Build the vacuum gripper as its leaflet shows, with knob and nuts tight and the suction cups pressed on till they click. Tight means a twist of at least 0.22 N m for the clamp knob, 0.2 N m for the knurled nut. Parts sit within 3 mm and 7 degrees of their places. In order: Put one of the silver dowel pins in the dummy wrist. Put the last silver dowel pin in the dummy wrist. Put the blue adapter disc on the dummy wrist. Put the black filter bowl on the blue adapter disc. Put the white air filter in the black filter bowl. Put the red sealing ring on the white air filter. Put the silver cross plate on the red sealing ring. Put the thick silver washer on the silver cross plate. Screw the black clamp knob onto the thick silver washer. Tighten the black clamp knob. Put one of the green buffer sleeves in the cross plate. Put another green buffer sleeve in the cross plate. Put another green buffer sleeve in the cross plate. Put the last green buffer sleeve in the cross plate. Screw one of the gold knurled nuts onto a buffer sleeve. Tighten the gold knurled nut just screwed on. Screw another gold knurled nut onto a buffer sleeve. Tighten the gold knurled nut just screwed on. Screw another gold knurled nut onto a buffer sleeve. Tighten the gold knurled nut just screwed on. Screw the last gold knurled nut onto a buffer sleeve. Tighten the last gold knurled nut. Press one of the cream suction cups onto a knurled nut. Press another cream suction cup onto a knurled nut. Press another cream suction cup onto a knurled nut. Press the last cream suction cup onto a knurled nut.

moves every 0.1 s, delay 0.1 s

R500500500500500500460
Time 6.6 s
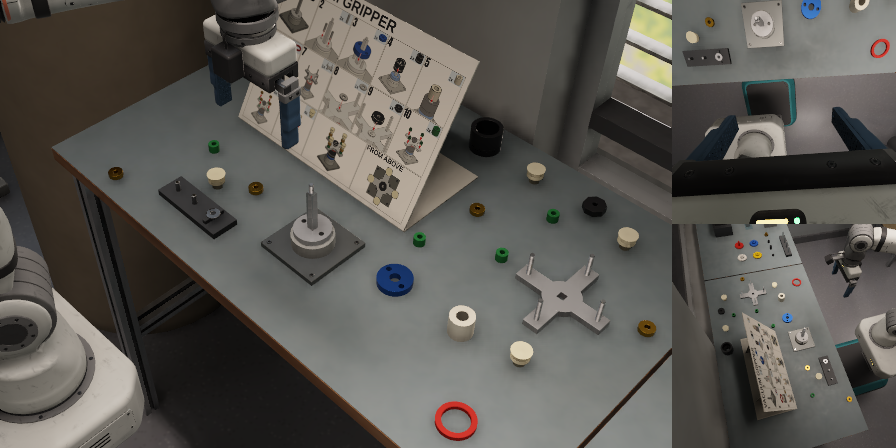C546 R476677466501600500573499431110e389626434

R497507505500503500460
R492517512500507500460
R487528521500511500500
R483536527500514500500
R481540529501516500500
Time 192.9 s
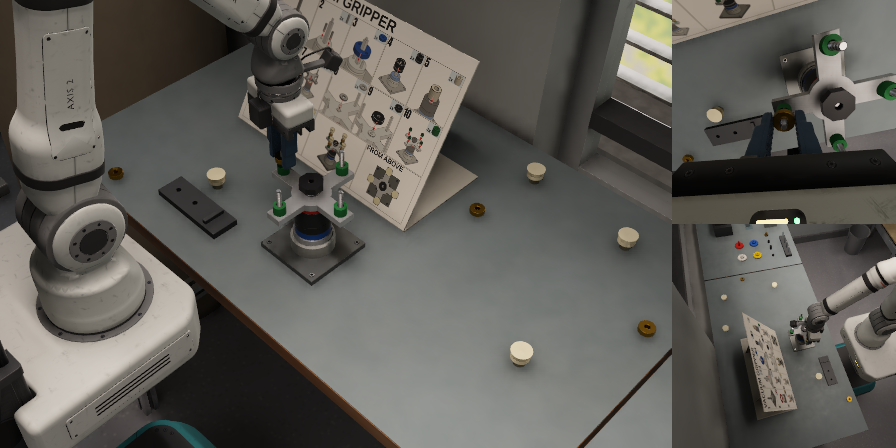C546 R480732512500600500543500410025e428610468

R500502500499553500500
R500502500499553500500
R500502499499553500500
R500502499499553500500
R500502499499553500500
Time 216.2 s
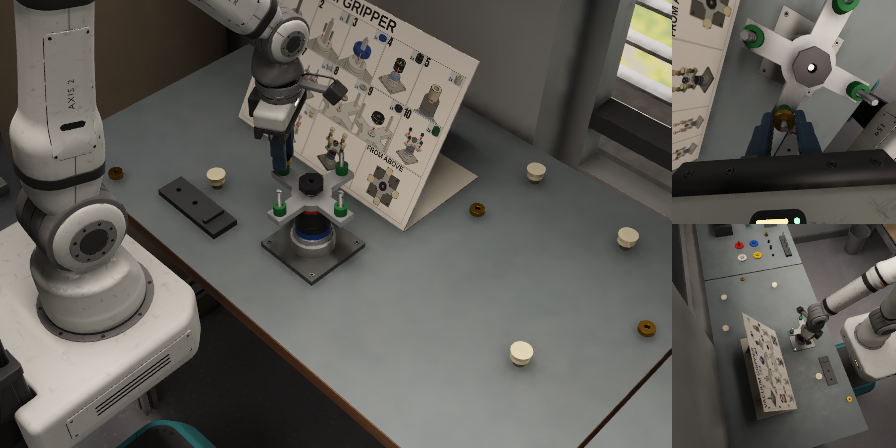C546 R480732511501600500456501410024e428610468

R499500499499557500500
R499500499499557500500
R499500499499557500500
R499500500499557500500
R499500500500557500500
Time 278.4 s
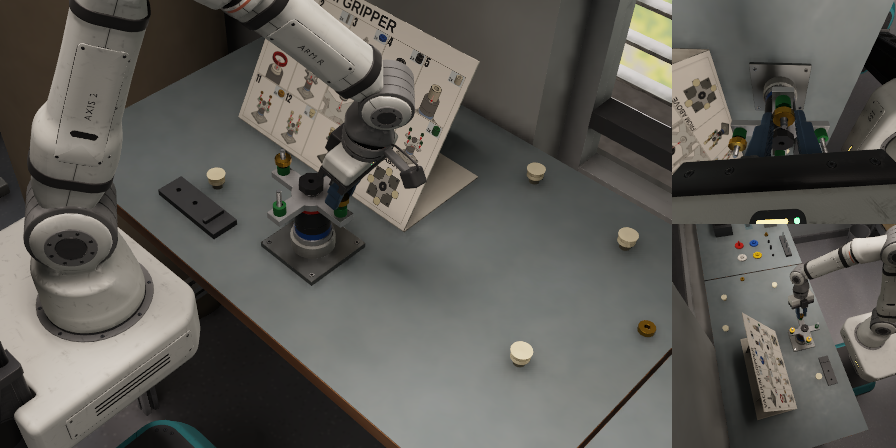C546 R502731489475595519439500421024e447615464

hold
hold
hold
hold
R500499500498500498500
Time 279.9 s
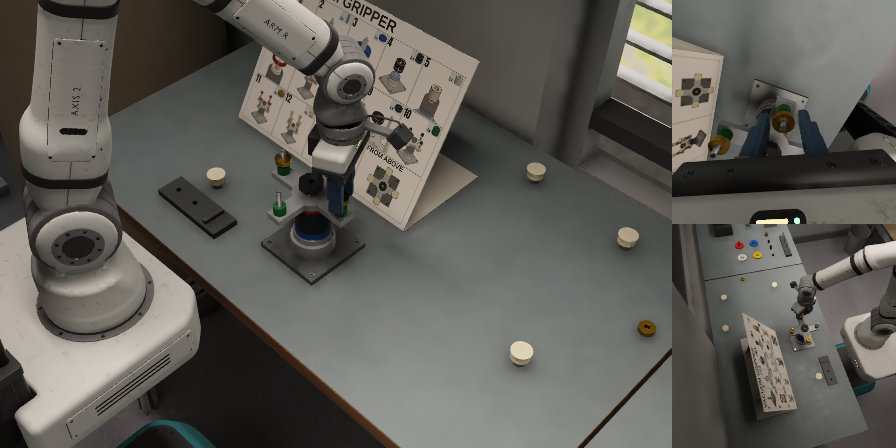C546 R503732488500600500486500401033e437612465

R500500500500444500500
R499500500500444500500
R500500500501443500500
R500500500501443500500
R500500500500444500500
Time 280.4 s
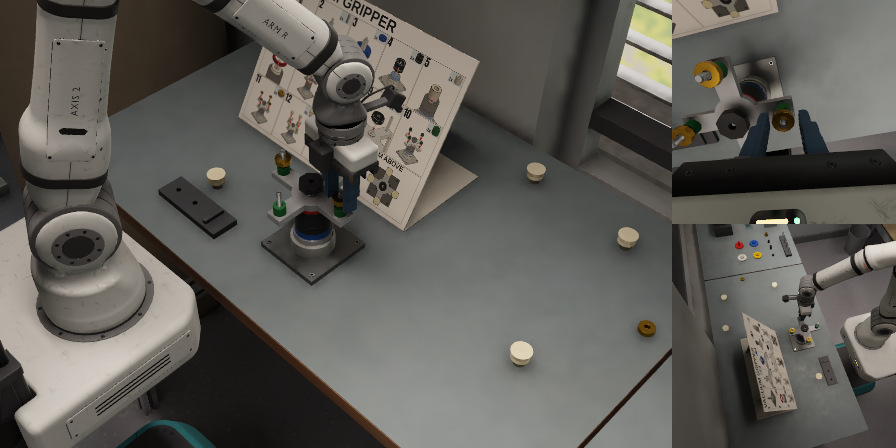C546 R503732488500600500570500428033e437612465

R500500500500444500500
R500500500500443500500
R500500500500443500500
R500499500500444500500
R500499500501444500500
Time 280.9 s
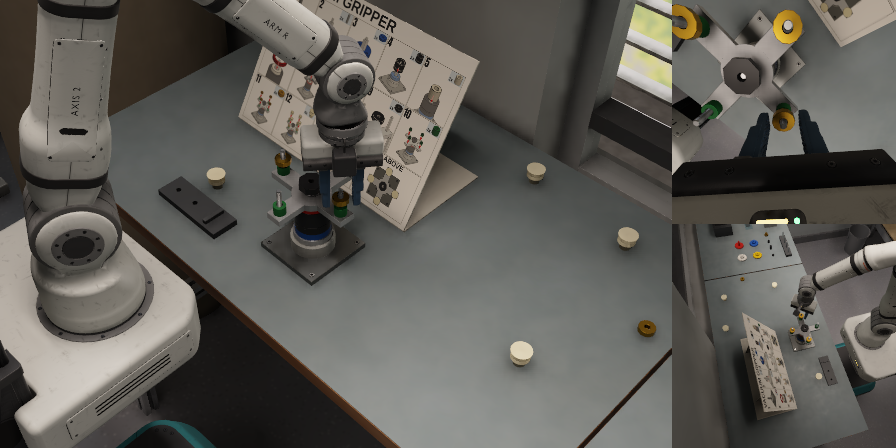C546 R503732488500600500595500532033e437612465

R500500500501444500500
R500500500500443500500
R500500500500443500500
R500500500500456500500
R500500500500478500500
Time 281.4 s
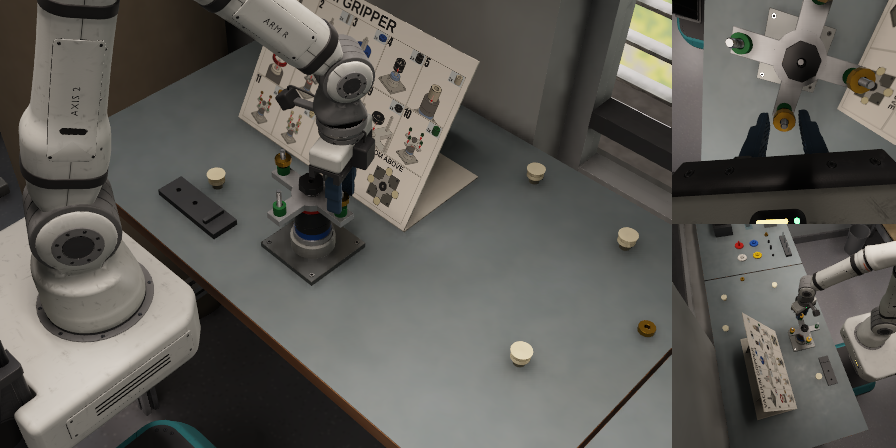C546 R503732488500600500524500597033e437612465

hold
hold
R501500500500500500480
hold
R500500500
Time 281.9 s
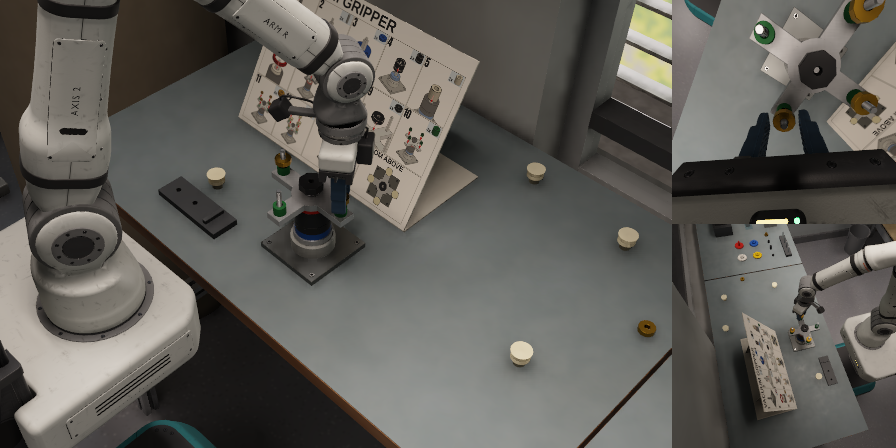C546 R503732488500600500513500599033e437612465

hold
hold
hold
R499500500500512500500
R499500500500533500500
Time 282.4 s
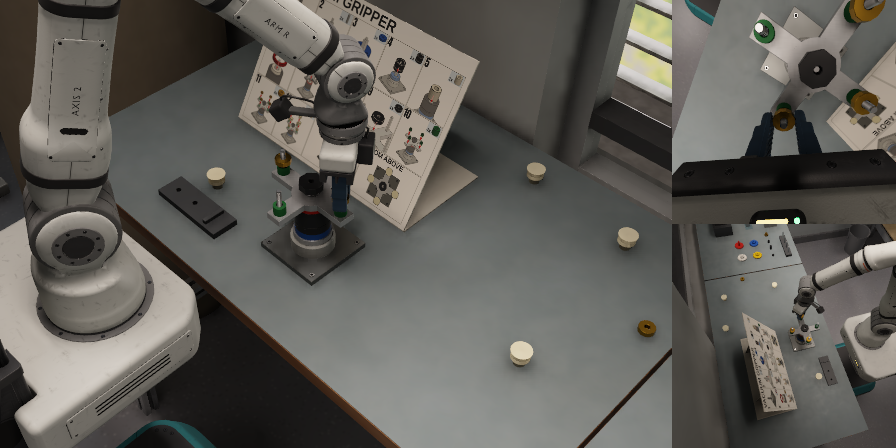C546 R503732488500600500515500599024e437612465

R499500500500549500500
R500500500500555500500
R500500500500556500500
R500500500500555500500
R500500500499555500500
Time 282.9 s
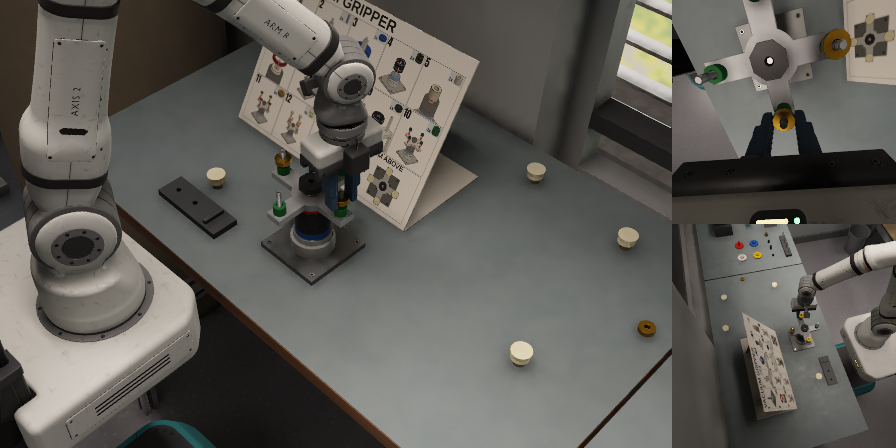C546 R503732488500600500590500543024e437612465

R500500501499555500500
R500500501499555500500
R501500501500555500500
R501500501500555500500
R501500501499556500500
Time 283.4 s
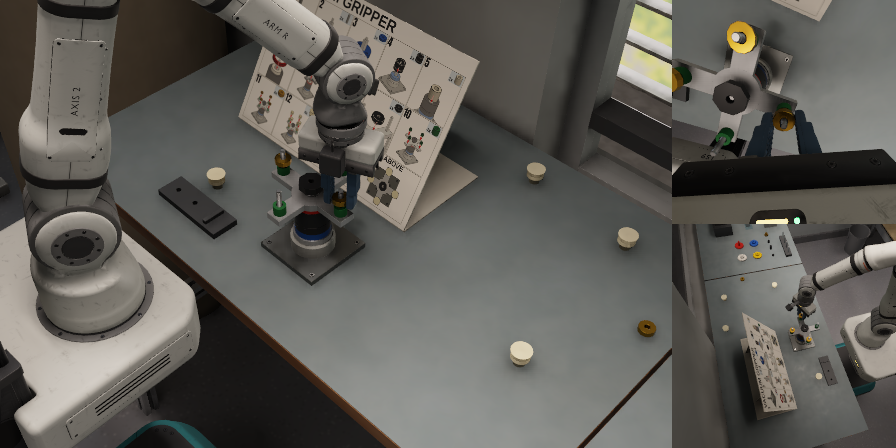C546 R503732488500600500585500448024e437612465

R501500500499556500500
R501500500499555500500
R502500500499555499500
R502500500499555499500
R502500500499555499500
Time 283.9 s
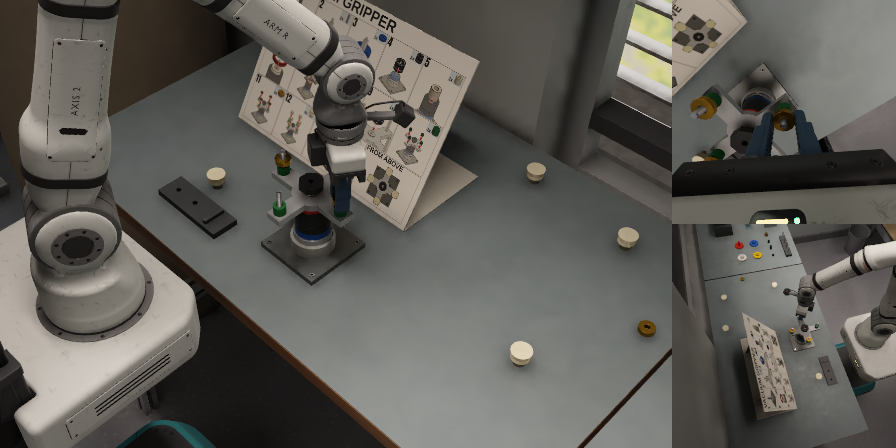C546 R502732488500600500502500400024e437612465

R502500499499555500500
R502500499499555500500
R502500499499555500500
R502500499499555500500
R501500499498555500500
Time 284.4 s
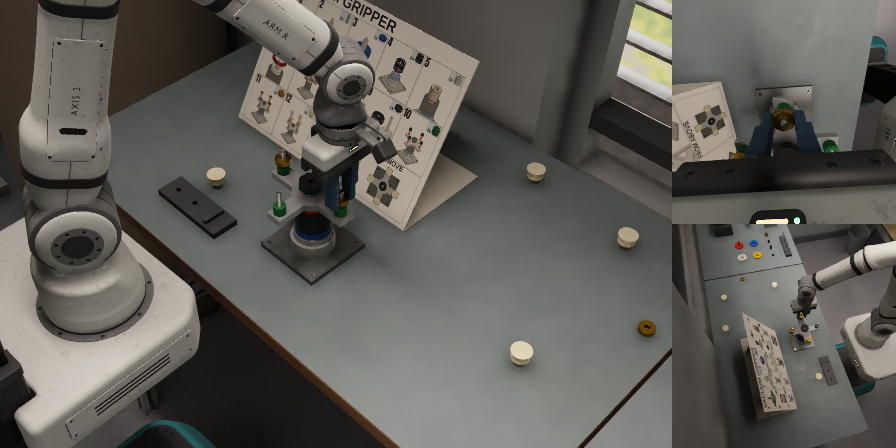C546 R503732489500600501418500443024e437612465

R501500498498555500500
R501500498499555500500
R501500498499556500500
R501501498499556500500
R500501498499555500500
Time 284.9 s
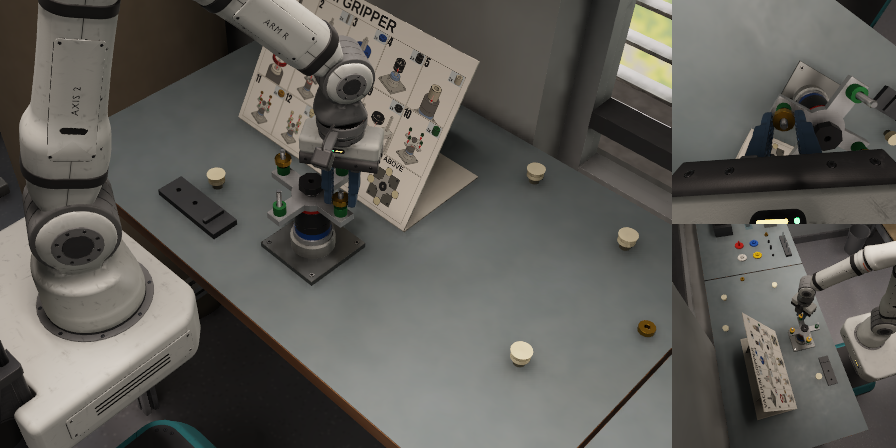C546 R503732489500600501408500539024e437612465

R500501498499555500500
R500501498499543501500
R500501499499522501500
hold
hold
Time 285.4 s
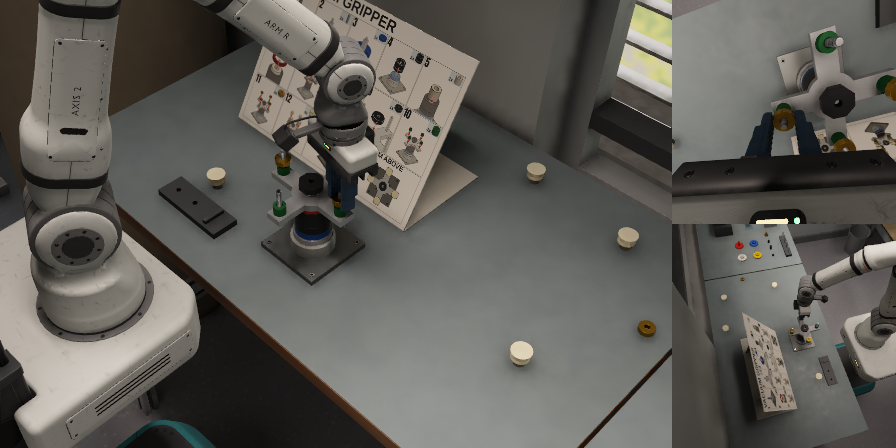C546 R503732489500600501445500584024e437612465

hold
R500500499499500500510
R500500499499500500509
hold
hold
R500500500500487500500
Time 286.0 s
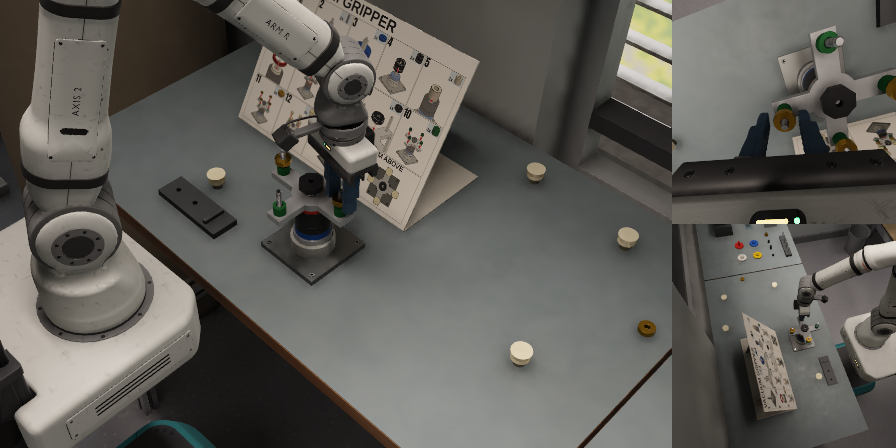C546 R503732488500600500445500584033e437612465

R500500500501465500500
R500500500501449500500
R500500500500444500500
R499500500500443500500
R500500500501443500500
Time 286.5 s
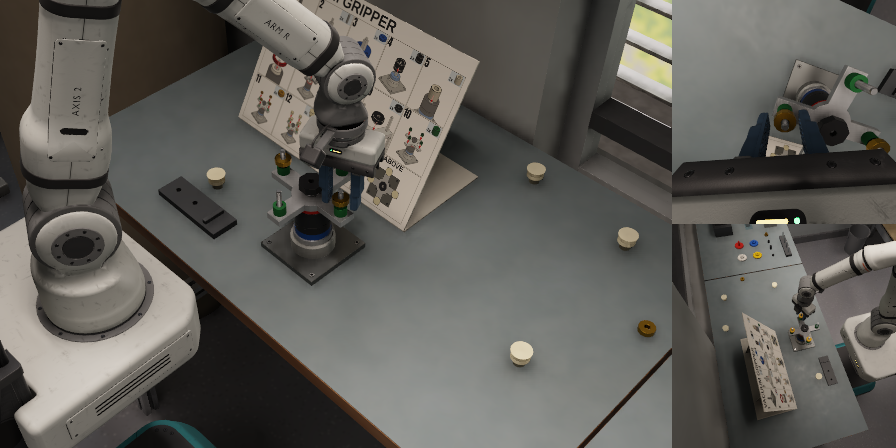C546 R503732488500600500403500526033e437612465

R500499500501443500500
R500499500500443500500
R500500500500443500500
R500500500500443501500
R500500499501443501500
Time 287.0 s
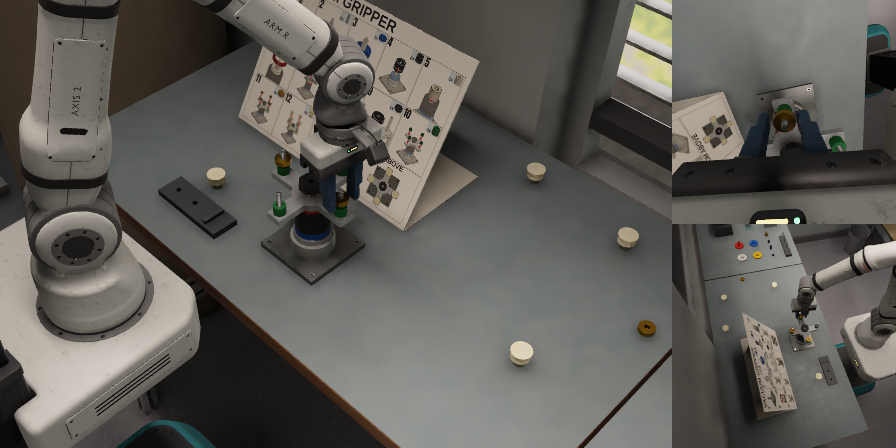C546 R503732488500600500428500431033e437612465

R500500500501443500500
R500500500501443500500
R500500500500443500500
R500500500500443500500
R500500500500443500500
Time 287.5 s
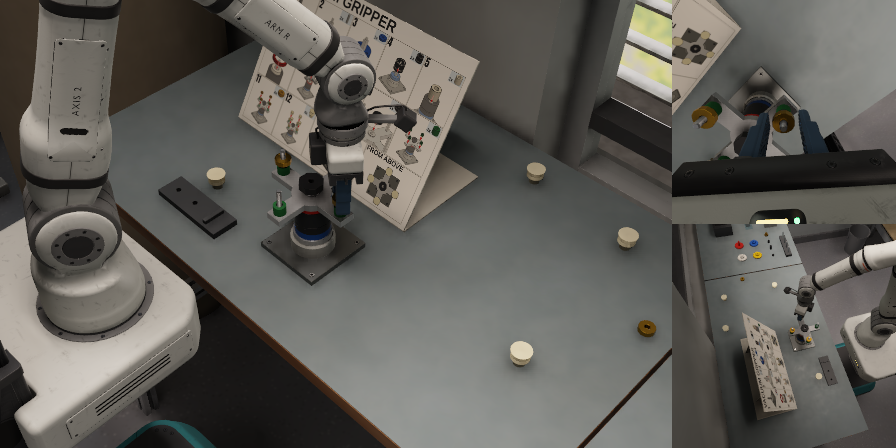C546 R503732488500600500532500405033e437612465

R500499500501443500500
R500499500501443500500
R500500500501443500500
R500500500500443500500
R500500500500443500500
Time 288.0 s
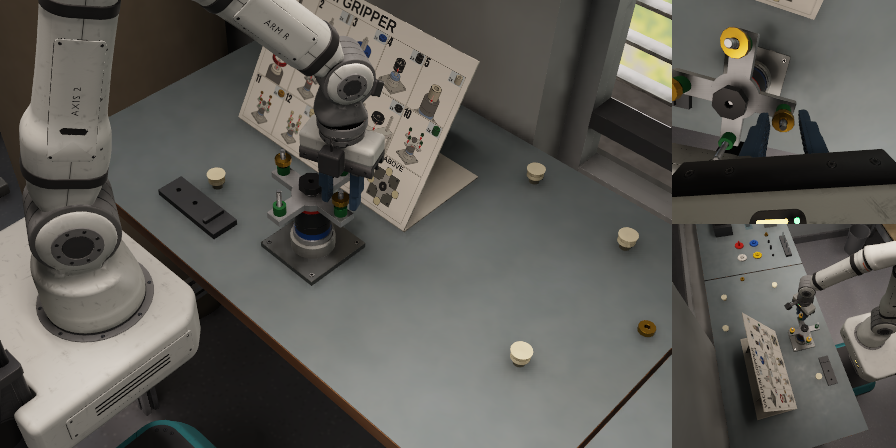C546 R503732488500600500598500478033e437612465

R500500500500443500500
R500500500501443500500
R500499500501443500500
R500499500500443500500
R500500500500443500500
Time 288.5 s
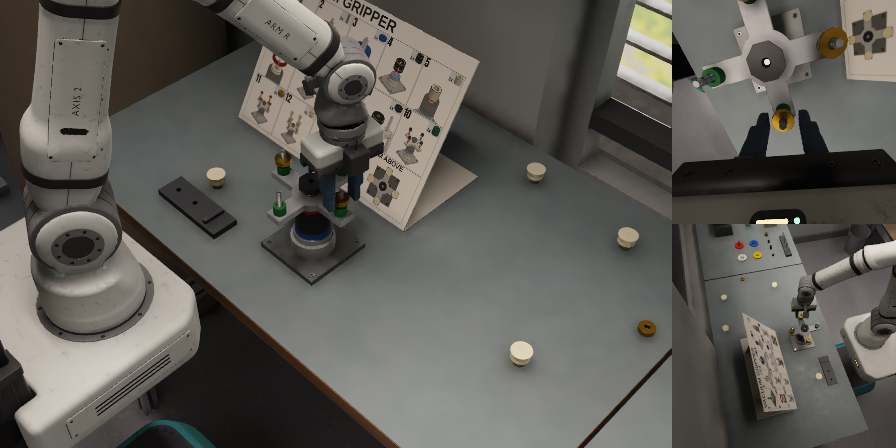C546 R503732488500600500576500565033e437612465

R500500500501443500500
R500500500501443500500
R500499500501455500500
R500500500500477500500
hold
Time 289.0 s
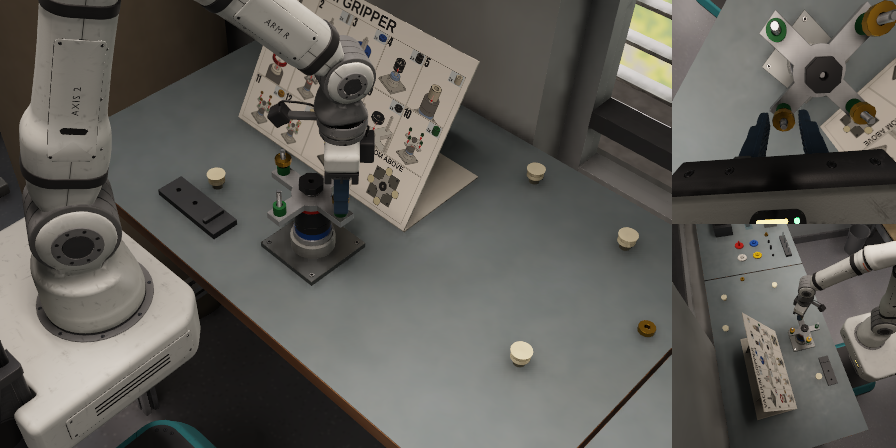C546 R503732488500600500496500600033e437612465

R500500500500499500500
R499500500500500500480
hold
R500500500
hold
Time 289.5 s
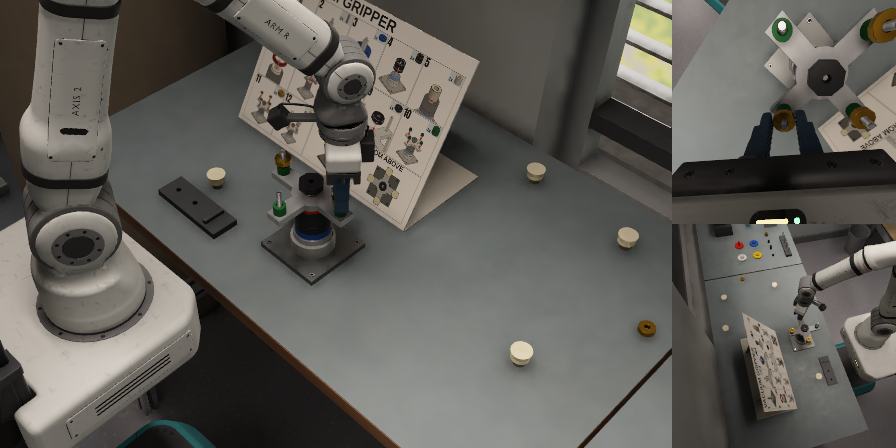C546 R503732488500600500494500600025e437612465

hold
hold
R500499500500512500500
R500499500500534500500
R500499500500551500500
R500499500499556500500
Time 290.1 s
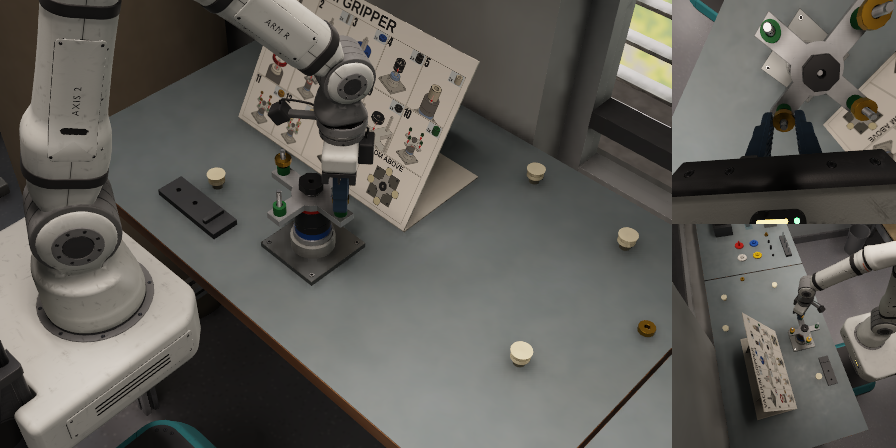C546 R503732488500600500525500597024e437612465

R500499500499557500500
R500499500499557500500
R501499500499557500500
R501499500499557500500
R501499500499557500500
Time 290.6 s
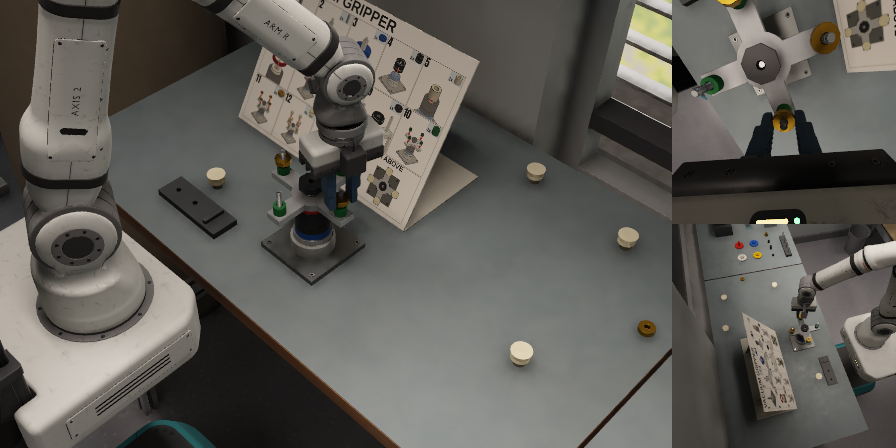C546 R503732488500600500592500539024e437612465

R501499500499557500500
R501499500499557500500
R501499500499557500500
R501499500499557500500
R501499500499557500500
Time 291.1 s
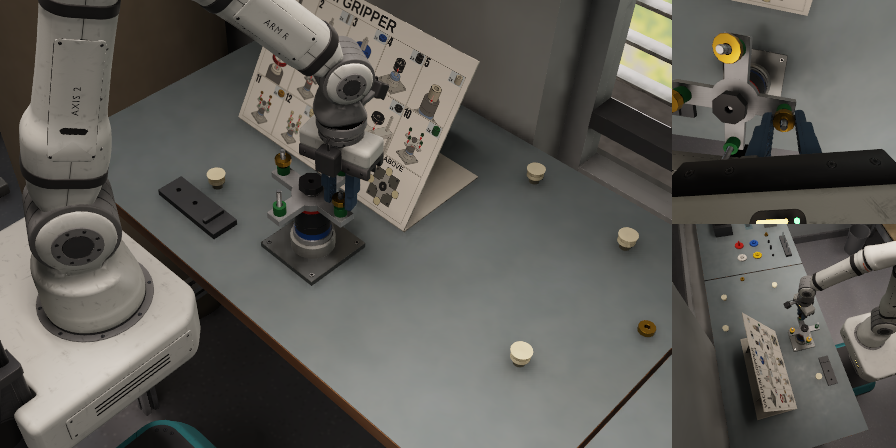C546 R503732488500600500581500441024e437612465

R501499500500558500500
R501500500499558500500
R501499500499557500500
R501499500499557499500
R501499500499557499500
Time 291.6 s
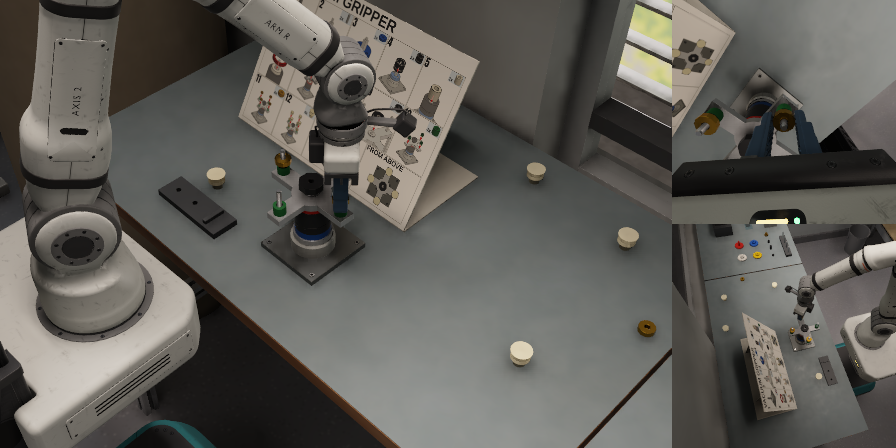C546 R503732488499600500481500402024e437612465

R501499500499557500500
R501499499499557500500
R501499499499557500500
R501499499499557500500
R501500499499557500500
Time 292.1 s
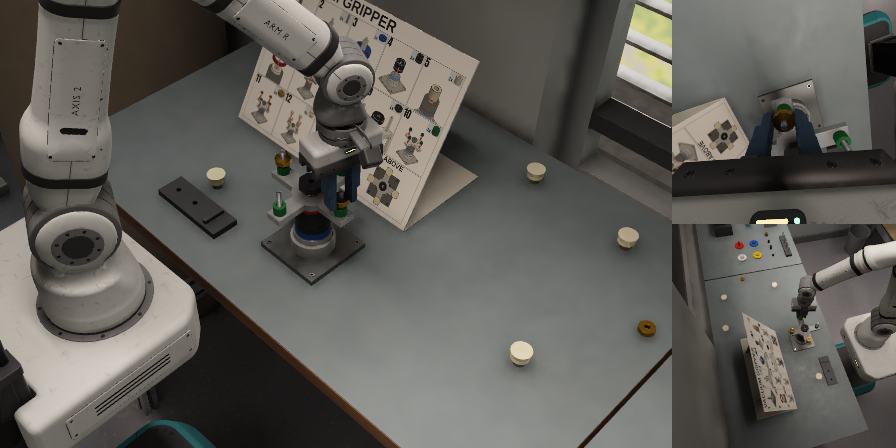C546 R503732489500600501406500466024e437612465

R501500499499557500500
R501500499499557500500
R501499499499557500500
R501499499499557501500
R501499499499545500500
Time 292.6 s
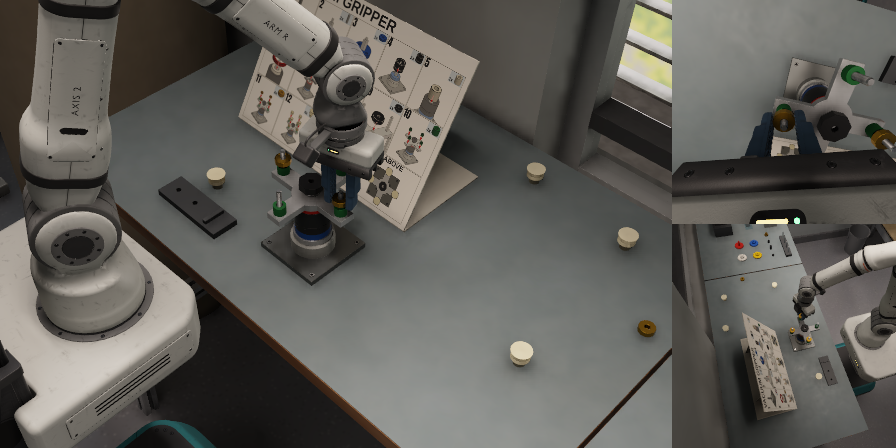C546 R503732489500600501422500563024e437612465

R500499499499523500500
hold
hold
R500499499500500500510
R500499499500500500509
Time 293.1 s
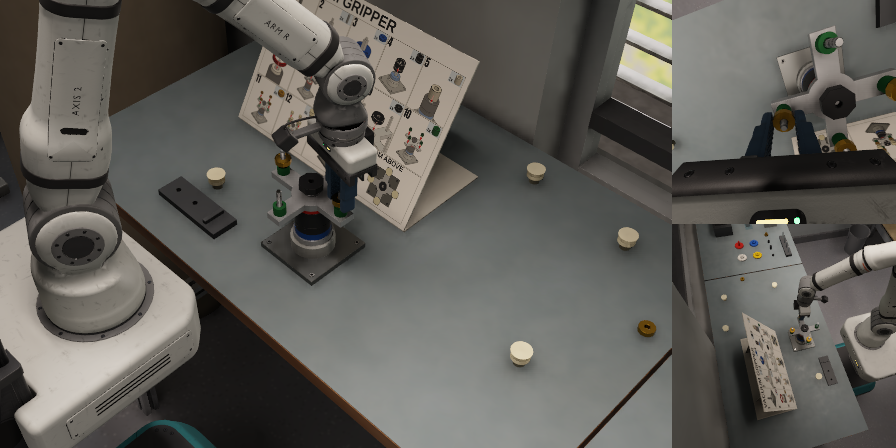C546 R503732488500600500445500583024e437612465

hold
R500500500
R500500501499496500500
R500500500500477500500
R500500500500456500500
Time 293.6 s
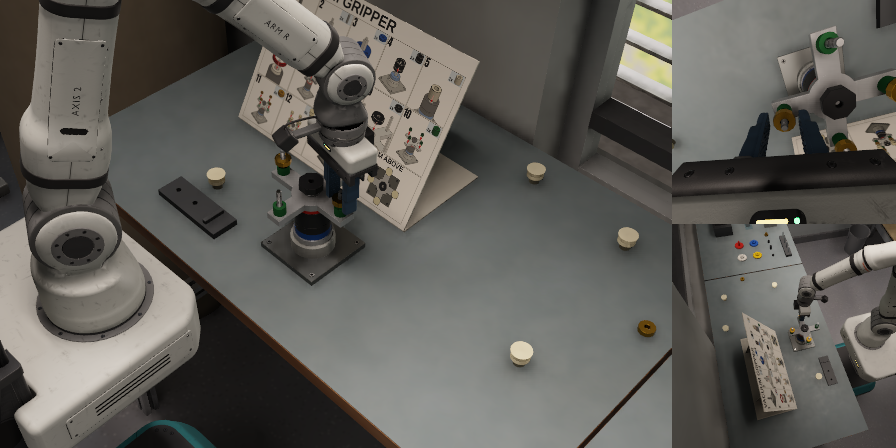C546 R503732489500600500441500580033e437612465

R500500500501445500500
R500500500501443500500
R500500500501443500500
R500500500500443500500
R500500500500443500500
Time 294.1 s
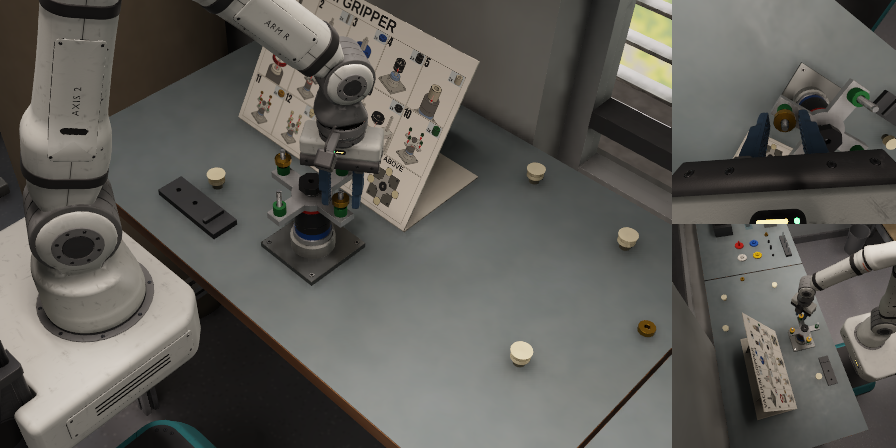C546 R503732488500600500400500495033e437612465

R500500500500443500500
R500499500501443500500
R500499500501443501500
R500500500500443501500
R500500500500443500500
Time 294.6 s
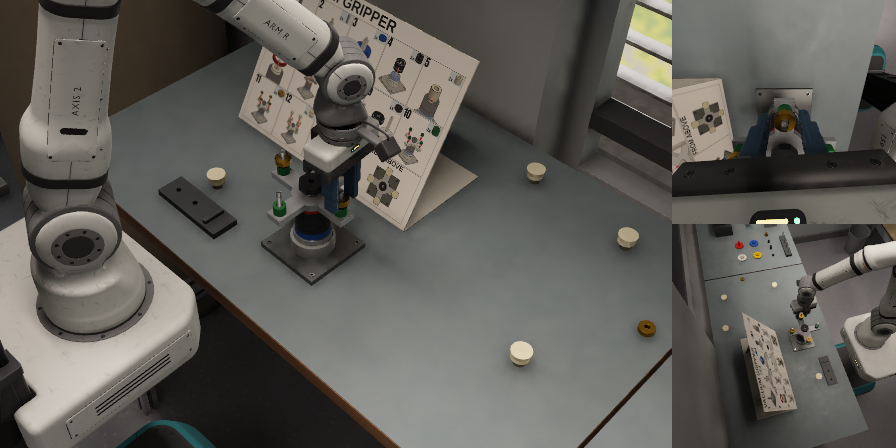C546 R503732488500600500444500417033e437612465

R500500500501443500500
R500500499501443500500
R500500500500443500500
R500500500500443500500
R500499500501443500500
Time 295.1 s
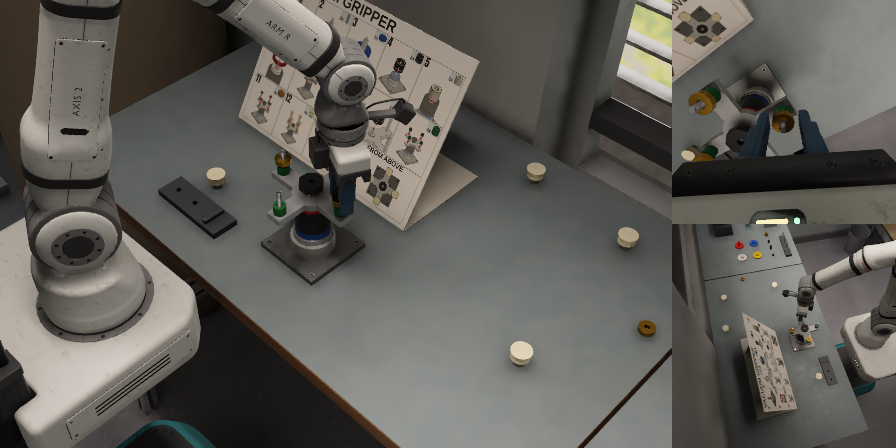C546 R503732488500600500541500409033e438612465

R500500500501443500500
R500500500500443500500
R500500500500443500500
R500500500501443500500
R500500500501443500500
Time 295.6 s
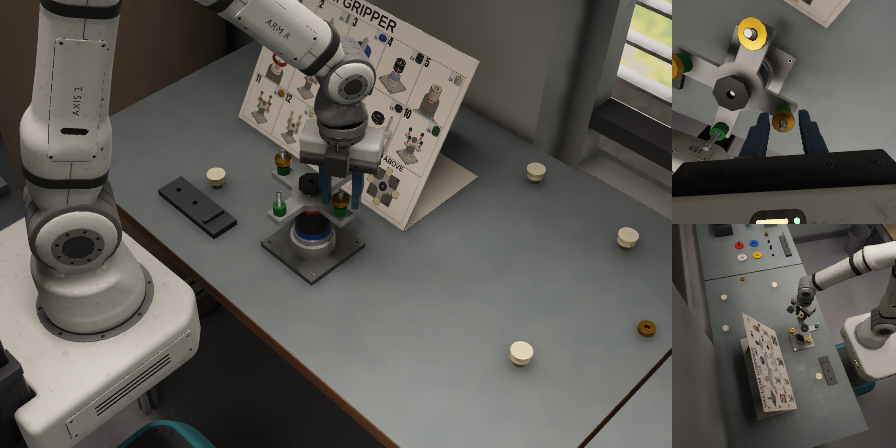C546 R503732488500600500600500499033e438612465

R500499500500443500500
R500499500500443500500
R500500500501443500500
R500500500501443500500
R500500500501443500500
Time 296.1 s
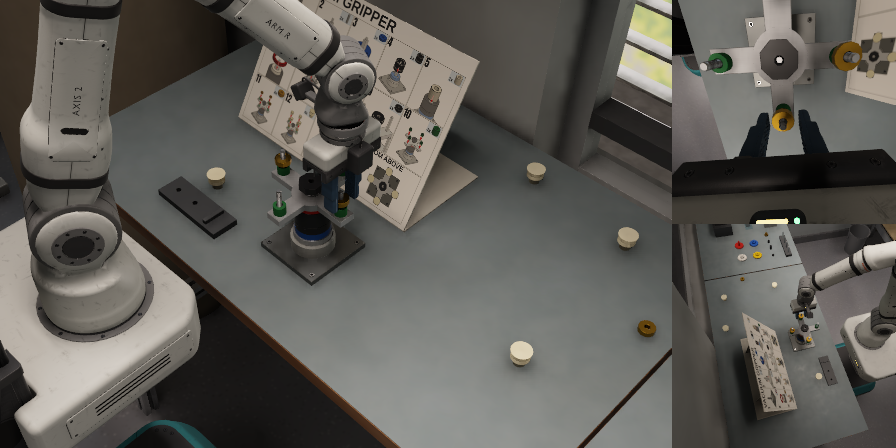C546 R503732488500600500561500579033e438612465

R500500500500447500500
R500500500500466500500
R500500500500486500500
hold
R500500500500500500480
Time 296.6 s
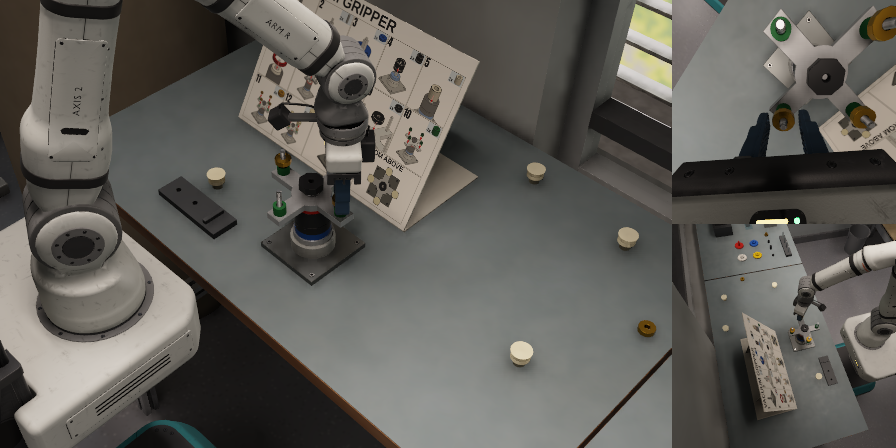C546 R503732489500600500494500600033e438612466

hold
hold
hold
R500499500500504500500
R500499500500523500500
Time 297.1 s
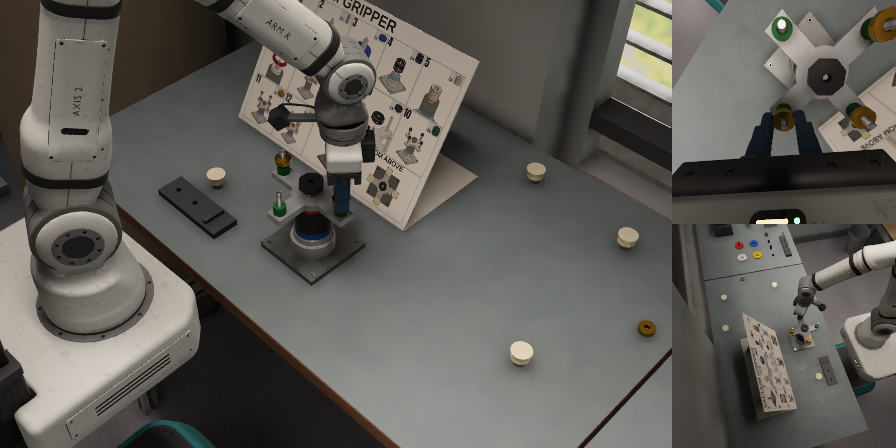C546 R503732488500600500494500600024e438612466

R500499500500544500500
R500500500500555500500
R500500500499557500500
R500499501499557500500
R500499501499557500500
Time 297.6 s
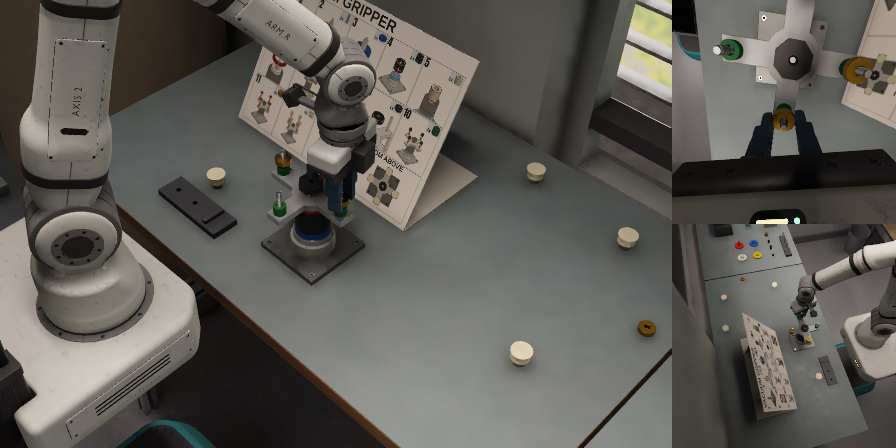C546 R503732488500600500562500579024e438612465

R500499501499557500500
R500499501499557500500
R501499501499557500500
R501500501499557500500
R501500501500557500500
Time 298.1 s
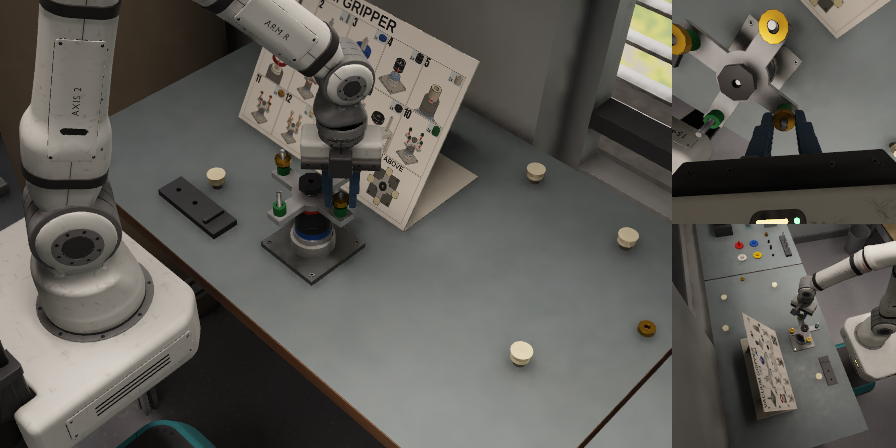C546 R503732488500600500598500478024e438612465

R501500501500557500500
R502500501499557500500
R502500501499557500500
R502500501499557499500
R502500500499557499500
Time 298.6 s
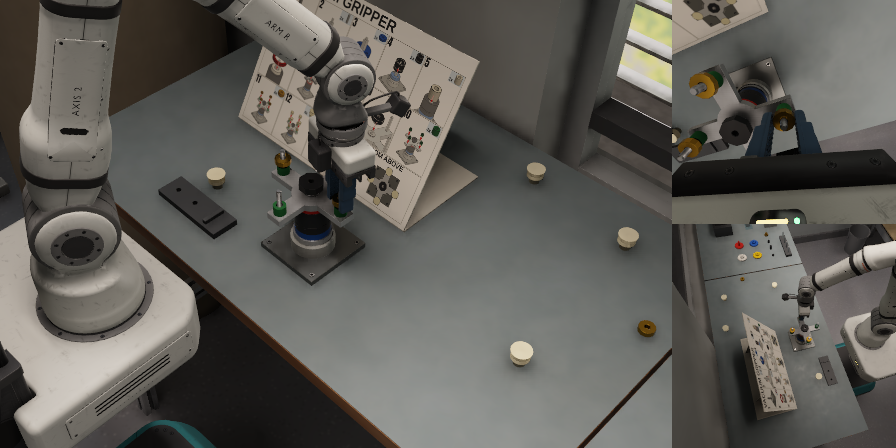C546 R502732488499600500532500405024e438612466

R502500500499557499500
R502499500499558499500
R502499500499557499500
R502499499499557500500
R502500499499557500500
